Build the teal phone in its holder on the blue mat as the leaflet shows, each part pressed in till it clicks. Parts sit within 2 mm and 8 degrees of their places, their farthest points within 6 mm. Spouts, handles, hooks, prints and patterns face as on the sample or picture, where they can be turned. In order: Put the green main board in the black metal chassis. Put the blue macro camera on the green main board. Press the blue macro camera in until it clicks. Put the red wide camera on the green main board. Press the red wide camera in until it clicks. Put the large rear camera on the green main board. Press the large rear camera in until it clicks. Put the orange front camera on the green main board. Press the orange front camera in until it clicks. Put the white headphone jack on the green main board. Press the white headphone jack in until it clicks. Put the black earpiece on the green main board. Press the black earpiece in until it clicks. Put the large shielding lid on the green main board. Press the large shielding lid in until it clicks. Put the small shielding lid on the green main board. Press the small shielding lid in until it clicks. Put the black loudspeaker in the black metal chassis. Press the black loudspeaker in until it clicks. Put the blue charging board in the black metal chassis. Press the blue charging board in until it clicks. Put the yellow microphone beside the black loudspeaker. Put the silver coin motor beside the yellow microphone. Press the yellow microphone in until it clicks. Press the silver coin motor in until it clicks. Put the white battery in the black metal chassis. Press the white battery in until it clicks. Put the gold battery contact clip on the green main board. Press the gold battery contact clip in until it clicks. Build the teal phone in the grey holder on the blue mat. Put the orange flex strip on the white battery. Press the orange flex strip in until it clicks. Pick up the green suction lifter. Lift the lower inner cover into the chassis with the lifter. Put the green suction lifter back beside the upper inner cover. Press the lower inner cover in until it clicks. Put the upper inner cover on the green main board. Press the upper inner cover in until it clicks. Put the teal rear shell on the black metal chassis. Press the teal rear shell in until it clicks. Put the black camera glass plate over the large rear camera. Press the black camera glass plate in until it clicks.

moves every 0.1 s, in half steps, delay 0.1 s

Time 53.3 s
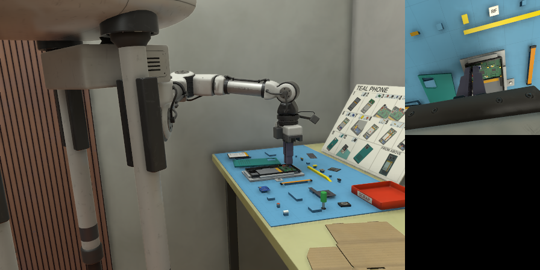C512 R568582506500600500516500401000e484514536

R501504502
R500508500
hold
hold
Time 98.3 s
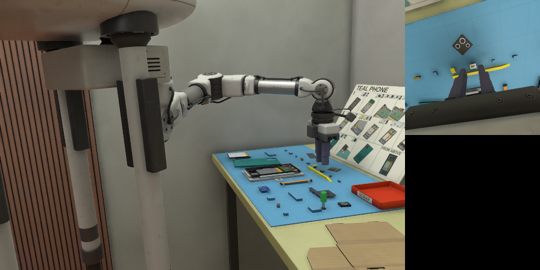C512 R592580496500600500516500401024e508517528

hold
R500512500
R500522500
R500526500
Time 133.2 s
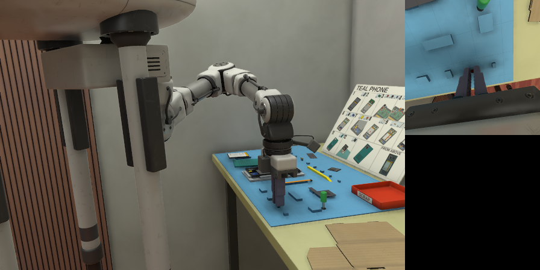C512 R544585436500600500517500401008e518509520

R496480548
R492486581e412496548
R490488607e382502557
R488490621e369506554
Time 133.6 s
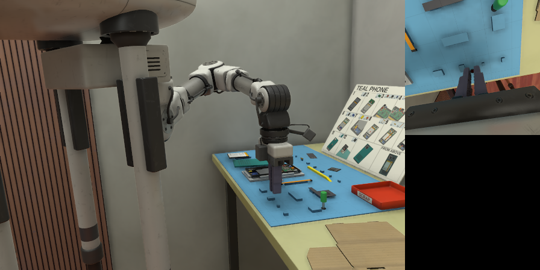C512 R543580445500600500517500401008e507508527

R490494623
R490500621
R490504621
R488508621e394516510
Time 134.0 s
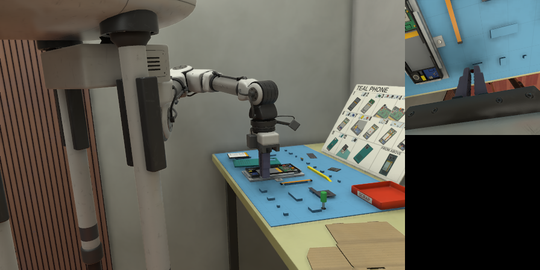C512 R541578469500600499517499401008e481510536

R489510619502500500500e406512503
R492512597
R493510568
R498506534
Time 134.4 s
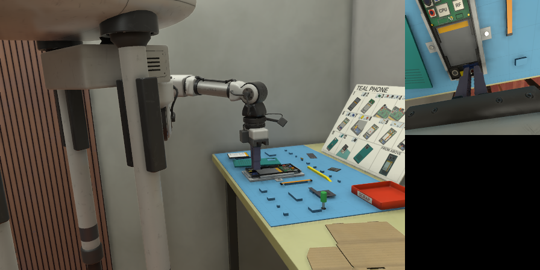C512 R539581494500600499517499401008e459515538

R499502512
hold
hold
R500506500
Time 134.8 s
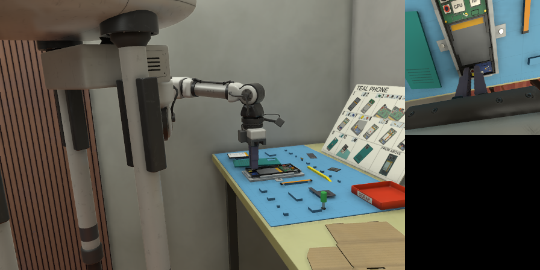C512 R538581497500600500517500401008e458515538

R500512500
R500514498
R500510498
R500504500
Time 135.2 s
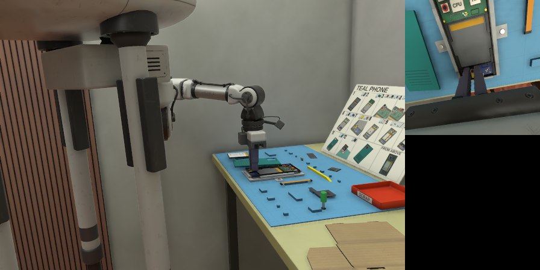C512 R538583497500600500517500401008e459516538

hold
hold
R500500500500500500505
hold
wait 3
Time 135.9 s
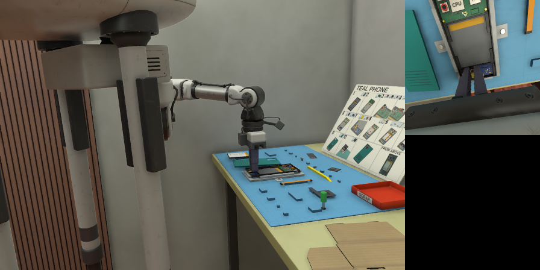C512 R538584497500600500516500401013e459516538

hold
R500498500500500500507
R500496500
R499494504500518508500
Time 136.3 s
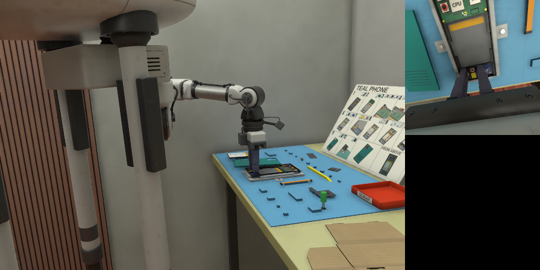C512 R538583497500600500516500401020e459516538

R498494510500552523500
R495496513501578535500e568480499
R497496514507588539500e584476494
R498496510513588538500e589472490
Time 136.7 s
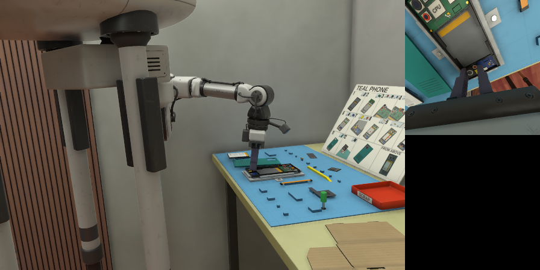C512 R538582499484599504478500402020e466515538

R499496506520588536500e591472484
R501496504525588531500
R504496501530590528500e579464474
R505496497533588523500
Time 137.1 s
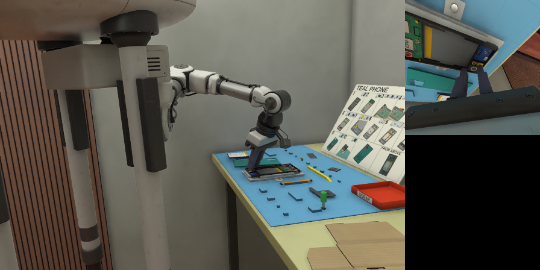C512 R538582500472590533425500434020e483509535

R506496493537588518500
R504500491528570511500
R503508495515536506500
R500510500
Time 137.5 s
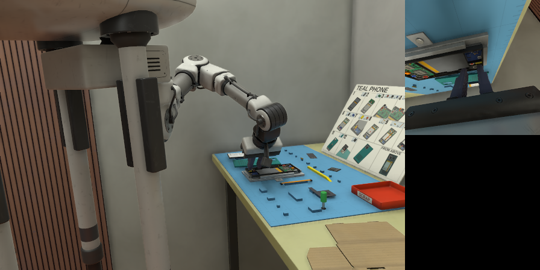C512 R539581499489577563402500483020e496502530

R500508500
Re500494498
hold
hold
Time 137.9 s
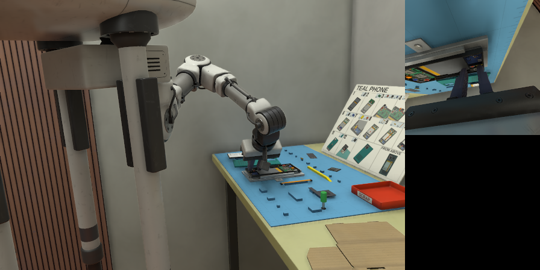C512 R539583499489576564401500483020e497502529

hold
R500500500
hold
hold
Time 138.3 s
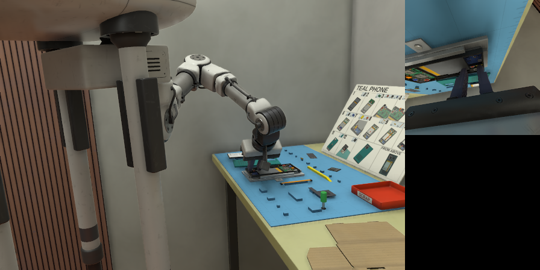C512 R539583499489576563401500483020e497502529

R499512504
R499522506
R498524508
R500526508
R499514504
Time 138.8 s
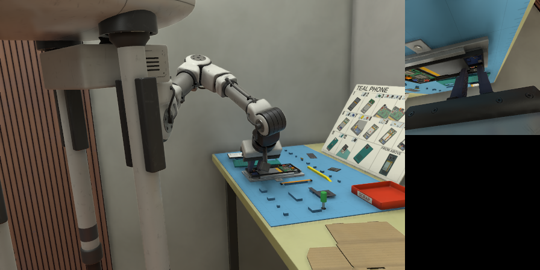C512 R539583499489576564401500483020e498503529

R500504500
R500500500
hold
hold
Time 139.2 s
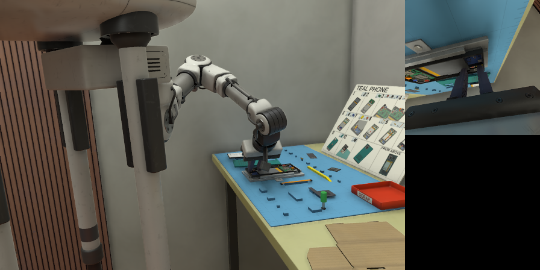C512 R539583499488576564401499483020e498503529

hold
R502498500
R504494501
R512494501
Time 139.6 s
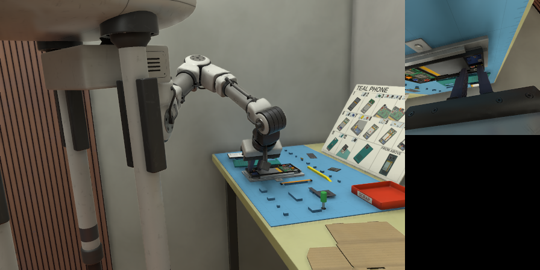C512 R539582499489577563401500483020e497502529

R520496501
R516502500
R508506500
hold
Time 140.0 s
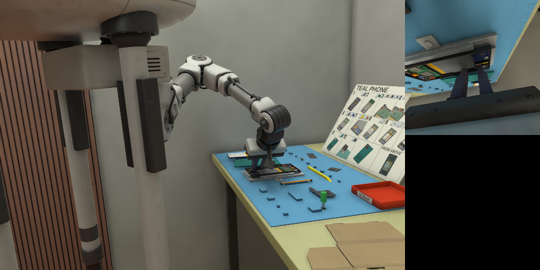C512 R542582499489576563401500483020e499503529

hold
R500502500
hold
hold
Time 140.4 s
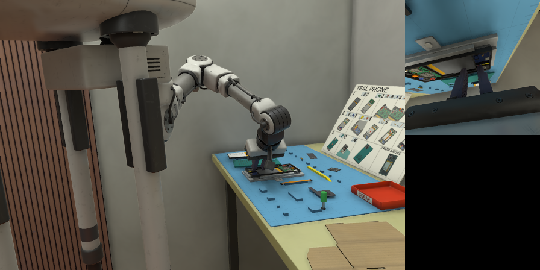C512 R542582499489576563401500483020e499503529

R500500502
hold
R499510506
R498522508
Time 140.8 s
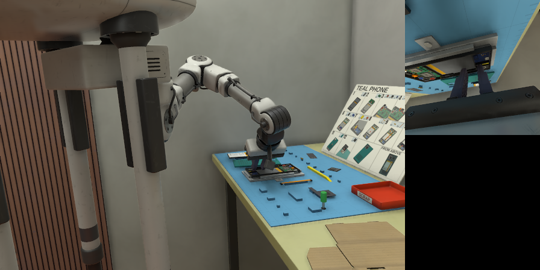C512 R542583499489577563401500483020e499503529

R498526508
hold
R499514506
R500502502
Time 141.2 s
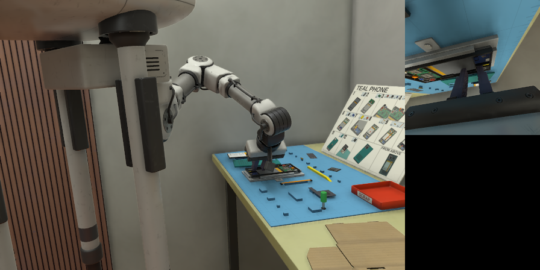C512 R542583499488576564401499483020e500504529

R500500502
hold
hold
hold
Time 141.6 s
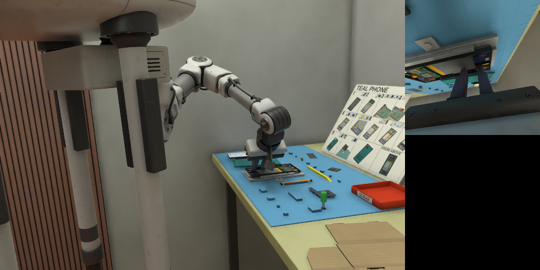C512 R542583499489576563401500483020e499503529

R500496502
R499490506498500500540
R494486523490502498540e452482511
R490486547480504497540
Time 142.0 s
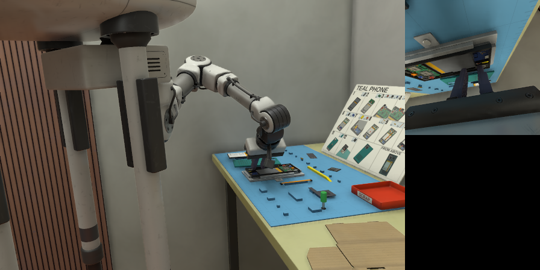C512 R542581501489578561401500483020e495502530

R481488582468506494540
R477490608458506494540
R473492623452506494540
R475498626450508494540
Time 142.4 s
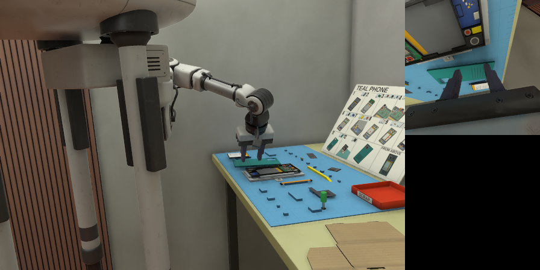C512 R538579518494590542401500487053e470502535

R475504626450508494530
R474506619452508494500e421552494
R479502598462506497500e457540497
R484500570474506498500e485528500
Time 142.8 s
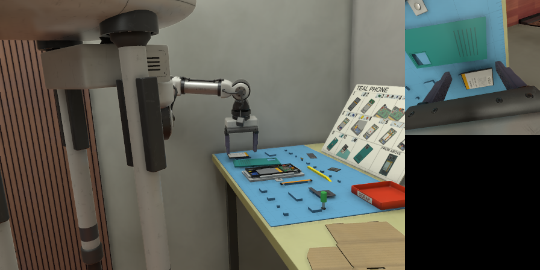C512 R533580542499600509400500492090e444513535

R493500535486504499500
hold
hold
hold
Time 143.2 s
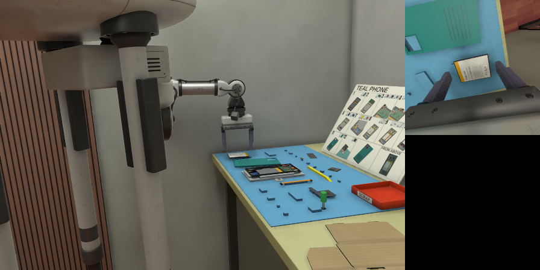C512 R531579549500600499400500494090e442517535

hold
R500512500
R500524500
R502528500
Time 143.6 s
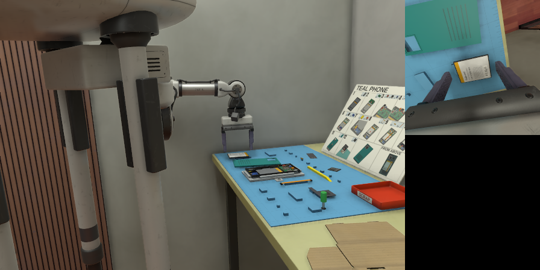C512 R531582549500600500400500494090e442518535

R501522502
R500514502
R500510500
hold
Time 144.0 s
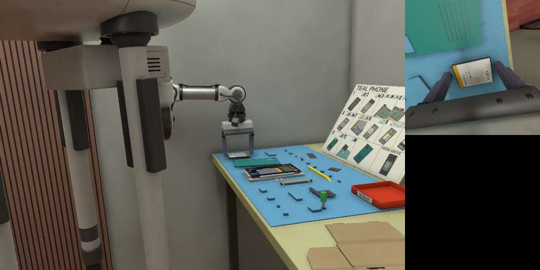C512 R531585549500600500400500494090e442520536

hold
R500500500500500500484
hold
hold
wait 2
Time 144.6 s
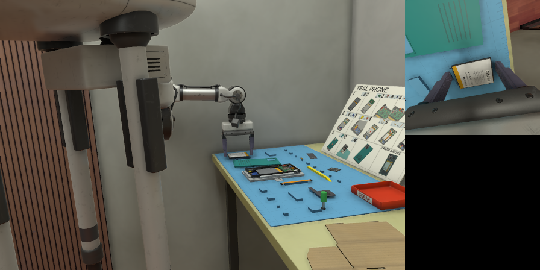C512 R531585549500600500400500494081e442521536

hold
hold
R500500500500500500496
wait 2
R500486500
R501472496
R507470481
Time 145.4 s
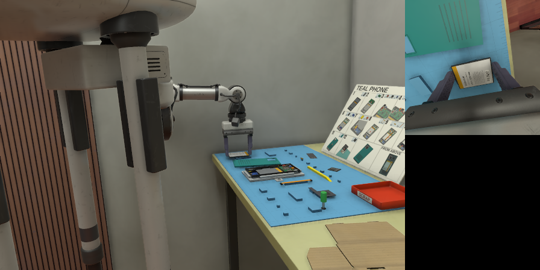C512 R531583549500600500400500494077e442520536

R515478458500498500500e510482501
R526486428500496502500e520478503
R535488404500494500500e534478504
R538492390500494500500e542486506
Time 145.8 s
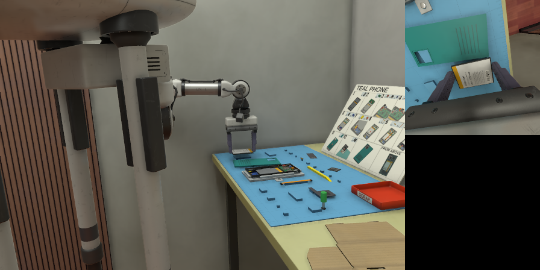C512 R536579536500600500400500491077e446516536

R538492390500494500500e548490508
R538498392498494500500e558488506
R540502392498494500500
R540508390498494500500
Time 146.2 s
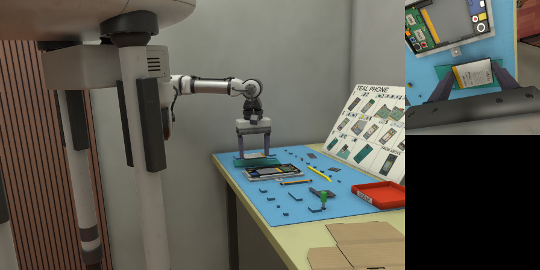C512 R543579517500600500401500487077e454514537

R537510394500496500500
R530510415500496500500e566492500
R521506439
R512502468
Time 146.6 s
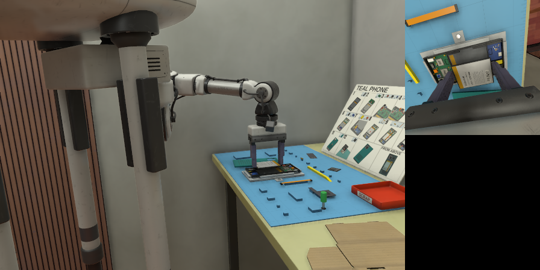C512 R550581496500600500401500484077e471512538

hold
R500500500
hold
hold
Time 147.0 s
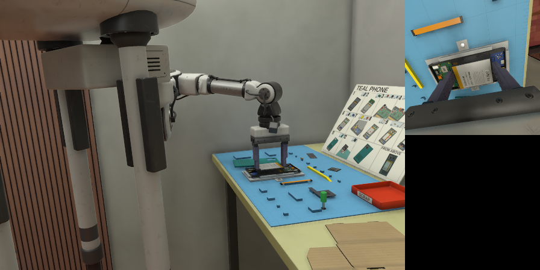C512 R551581494500600500401500484077e472512538

R500502500
R500504500
R500510500498500500500
R500512500
R500512500
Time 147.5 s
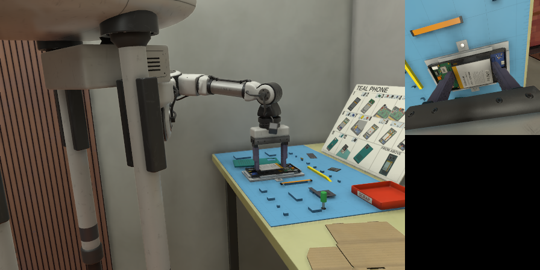C512 R551582494500600500401500484077e472513538

R500510500
R500506500
hold
hold
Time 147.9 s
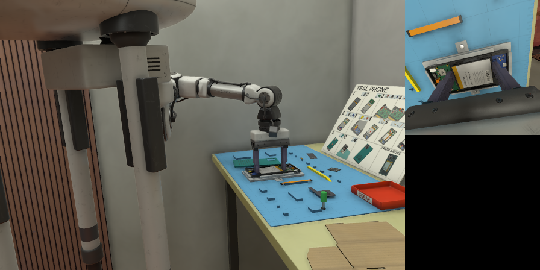C512 R551584494500600499401500484077e473515538

R500500500500500500510
R500500500500500500506
hold
hold
hold
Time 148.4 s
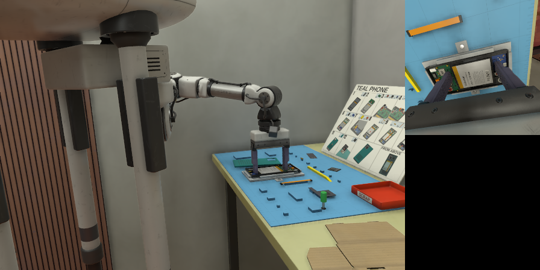C512 R551584494500600499401500484087e473515538

R500496500
R500492500
R499492504
R498496508502500500460
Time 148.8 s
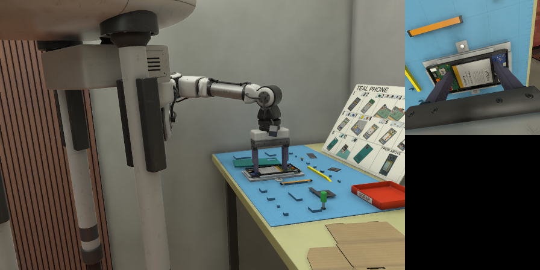C512 R551583494500600499401500484083e472514538

R500498508502500500460
R500500508500500500471
R499500506
R499500506
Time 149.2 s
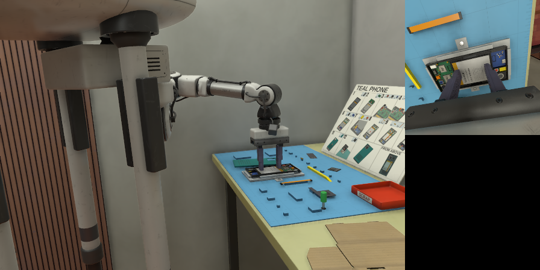C512 R551583496500600500401500484043e472514538

hold
hold
R500506500
R500508500
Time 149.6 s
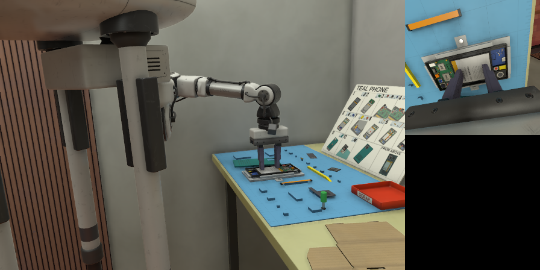C512 R551583497500600500401500484040e471514538

R500508500
hold
hold
R500514500
R500526500e504506501
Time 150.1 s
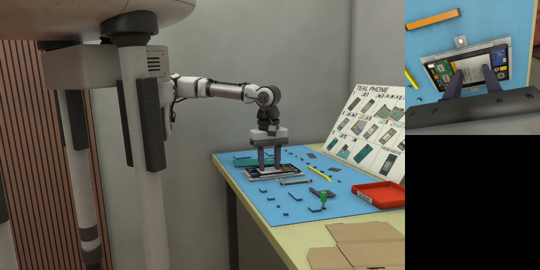C512 R551584497500600500401500484040e471515538

R500532500
R500534500
R500520500
R498506500
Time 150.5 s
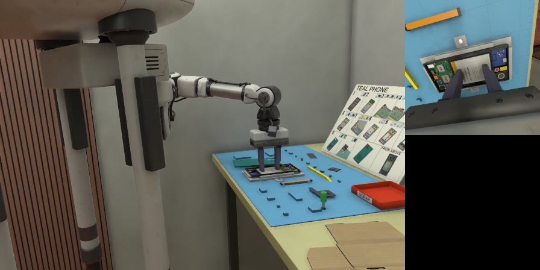C512 R551584497500600500401500484040e472514538

R498502500
hold
hold
R500492500
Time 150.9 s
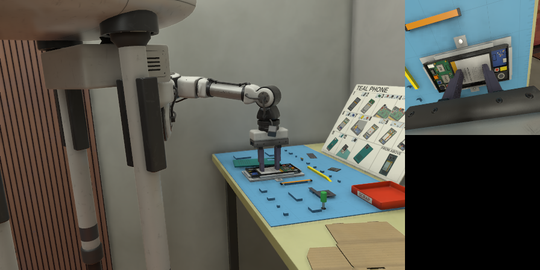C512 R551584497500600500401500484040e471515538

R501484502500496500484
R513480514500482500500
R527484525500466500500e514484495
R547488543500442500500e526484494
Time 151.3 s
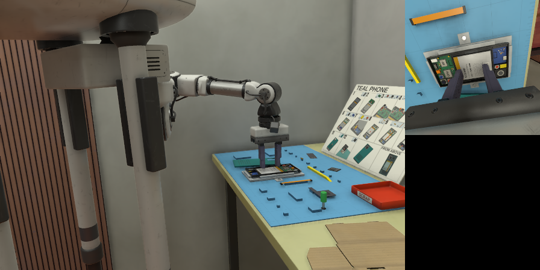C512 R552581498500600499403500476040e471514538

R561490559502422500500e539486493
R570492565500412500500e545490493
R572494568500410498500e548492491
R572498568500410498500e548498491
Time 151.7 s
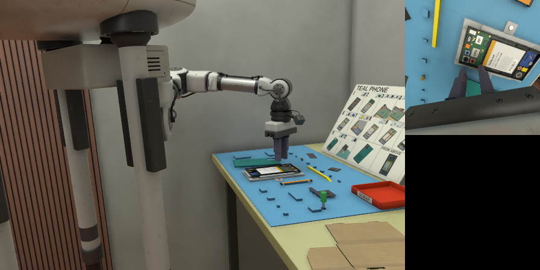C512 R566579512500600499435499424024e481510536

R570502567502410499500e552500490
R570506567502410500500e559504488
R568508565500412500500e555506487
R555506551500428498500e549506487
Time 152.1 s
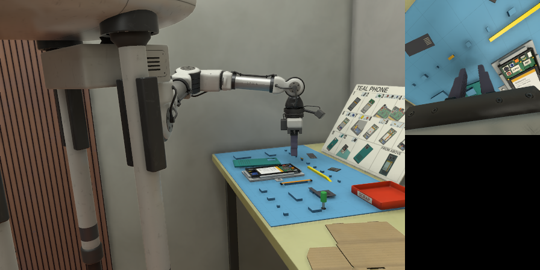C512 R579580524499600500485500401024e489511535

R540502537500450498500
R520500519502474499500
hold
hold
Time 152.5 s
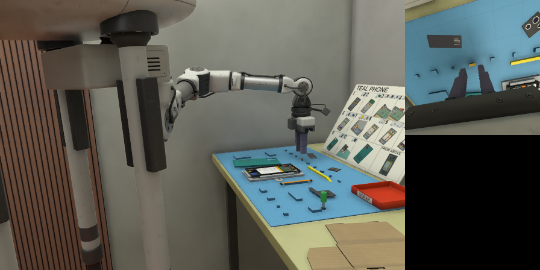C512 R586580530500600500517500401024e496512533

R500500500500500500500
hold
hold
R500512500
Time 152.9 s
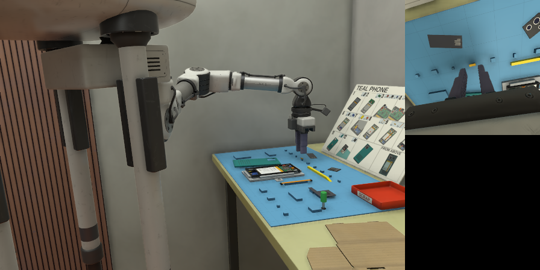C512 R586580530500600500517500401024e497512532

R500524500
R500528500
R500524500
R500516500
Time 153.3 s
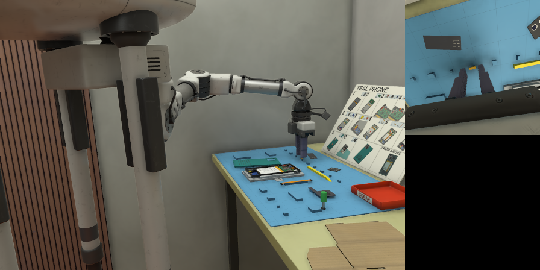C512 R586584530500600500517500401024e497514533

R500510500
hold
hold
R500500500500500500487
hold
